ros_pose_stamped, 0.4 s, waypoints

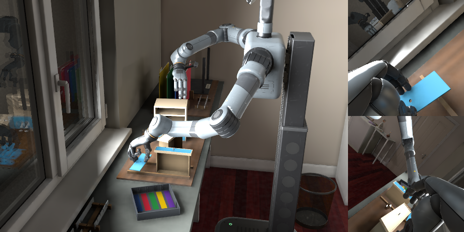R 423 -66 274, -5 25 -97, -17 95 26, 72, tips 17 3 124, 28 91 125, 6 91 125, -13 40 66. L 564 236 63, 0 -1 -100, -99 10 0, 32, tips 16 -21 124, 25 -69 125, 6 -71 125, -13 -41 58. Base. Camera 99 1905 967, 17 -91 -37, -98 -18 1
right_pose: {position: {x: 0.4226, y: -0.0662, z: 0.2744}, orientation: {x: 0.090, y: -0.987, z: -0.129, w: 0.012}}
right_gripper: {position: 0.0717}
right_thumb: {thumb_x: 0.0166, thumb_y: 0.0027, thumb_z: 0.1238}
right_index: {index_x: 0.0276, index_y: 0.0911, index_z: 0.1250}
right_middle: {middle_x: 0.0056, middle_y: 0.0907, middle_z: 0.1246}
right_ring: {ring_x: -0.0131, ring_y: 0.0403, ring_z: 0.0663}
left_pose: {position: {x: 0.5640, y: 0.2363, z: 0.0627}, orientation: {x: 0.670, y: -0.742, z: 0.003, w: 0.000}}
left_gripper: {position: 0.0322}
left_thumb: {thumb_x: 0.0161, thumb_y: -0.0214, thumb_z: 0.1236}
left_index: {index_x: 0.0255, index_y: -0.0687, index_z: 0.1246}
left_middle: {middle_x: 0.0056, middle_y: -0.0714, middle_z: 0.1251}
left_ring: {ring_x: -0.0134, ring_y: -0.0412, ring_z: 0.0578}
base: {forward: 0.0000, left: 0.0000, turn_left: 0.000}

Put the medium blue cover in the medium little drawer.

right_pose: {position: {x: 0.4224, y: -0.0663, z: 0.2746}, orientation: {x: 0.090, y: -0.987, z: -0.129, w: 0.011}}
right_gripper: {position: 0.0712}
right_thumb: {thumb_x: 0.0166, thumb_y: 0.0025, thumb_z: 0.1238}
right_index: {index_x: 0.0277, index_y: 0.0910, index_z: 0.1250}
right_middle: {middle_x: 0.0056, middle_y: 0.0910, middle_z: 0.1246}
right_ring: {ring_x: -0.0134, ring_y: 0.0409, ring_z: 0.0655}
left_pose: {position: {x: 0.5534, y: 0.1877, z: 0.1358}, orientation: {x: 0.652, y: -0.758, z: 0.004, w: 0.000}}
left_gripper: {position: 0.0176}
left_thumb: {thumb_x: 0.0174, thumb_y: -0.0323, thumb_z: 0.1216}
left_index: {index_x: 0.0255, index_y: -0.0649, index_z: 0.1238}
left_middle: {middle_x: 0.0056, middle_y: -0.0656, middle_z: 0.1236}
left_ring: {ring_x: -0.0132, ring_y: -0.0413, ring_z: 0.0576}
